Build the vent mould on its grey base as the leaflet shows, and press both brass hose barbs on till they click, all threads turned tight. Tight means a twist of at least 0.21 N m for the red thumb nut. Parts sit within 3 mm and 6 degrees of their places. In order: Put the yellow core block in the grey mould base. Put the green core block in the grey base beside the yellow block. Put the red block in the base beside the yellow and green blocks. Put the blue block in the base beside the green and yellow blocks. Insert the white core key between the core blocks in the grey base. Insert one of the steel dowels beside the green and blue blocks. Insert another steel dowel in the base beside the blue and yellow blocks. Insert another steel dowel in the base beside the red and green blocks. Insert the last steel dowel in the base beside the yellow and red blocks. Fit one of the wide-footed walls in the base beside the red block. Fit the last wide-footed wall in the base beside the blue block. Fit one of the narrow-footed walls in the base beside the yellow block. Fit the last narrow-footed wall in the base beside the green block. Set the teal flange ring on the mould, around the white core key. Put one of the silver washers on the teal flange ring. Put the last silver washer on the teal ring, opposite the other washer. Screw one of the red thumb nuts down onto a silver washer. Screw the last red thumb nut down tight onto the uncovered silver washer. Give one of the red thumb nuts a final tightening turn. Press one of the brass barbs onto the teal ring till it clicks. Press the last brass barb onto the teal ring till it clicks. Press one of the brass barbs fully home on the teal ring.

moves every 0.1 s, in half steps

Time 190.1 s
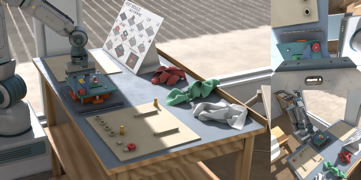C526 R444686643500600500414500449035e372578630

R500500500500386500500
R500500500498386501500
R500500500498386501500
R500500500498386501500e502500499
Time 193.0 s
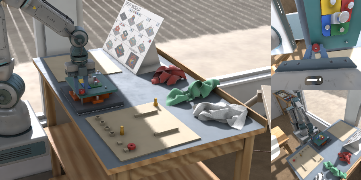C526 R444686642500600499595500531026e374578624

R501498502502610499500
R501498502502610499500
R501498502501610497500
R501498502501610497500
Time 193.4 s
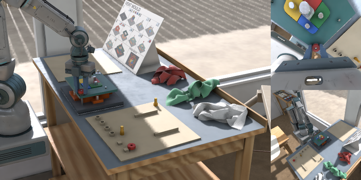C526 R444686642499600499590500457026e374578626

R501498502501608497500
R501498502501608497500
R501498502501608497500
R501498502499610498500
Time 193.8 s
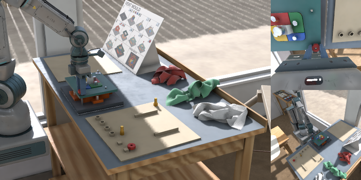C526 R444686642500600500537500407026e373578626

R501498502499610498500
R501498502499608498500
R501498502499608498500e491502515
R501498502499608498500
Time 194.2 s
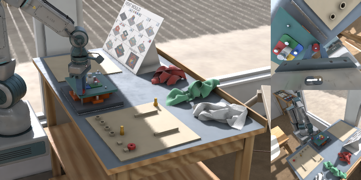C526 R444686642500600500464500407026e373578628

R501498502499610498500
R501498502499586498500
R502498504499546498500
R502498504499514498500
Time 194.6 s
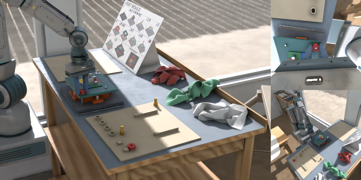C526 R444686642500600500419500441026e372578629

hold
hold
R502498504501544497500
R502498504501590497500
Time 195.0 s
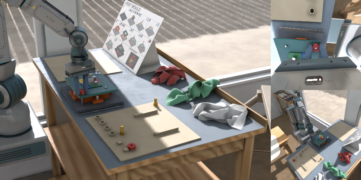C526 R444686642500600500414500449026e372578630

R502498504501616497500
R502498504501612497500
R502498504501574497500
R502498504501532497500
